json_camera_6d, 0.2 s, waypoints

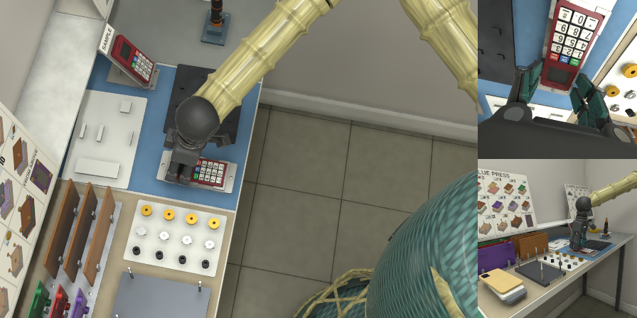R -128 9 1536, -21 37 90, -19 89 -41, 63. Base. Camera 2245, 5 -41 -91
{"arm": {"position": [-0.128, 0.009, 1.536], "rotation": [0.958, 0.262, 0.118, -0.193, 0.890, -0.412], "gripper": 0.063}, "base": [0.000, 0.000, 0.000]}

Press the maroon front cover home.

{"arm": {"position": [-0.128, 0.010, 1.538], "rotation": [0.959, 0.261, 0.113, -0.192, 0.887, -0.419], "gripper": 0.063}, "base": [0.000, 0.000, 0.000]}
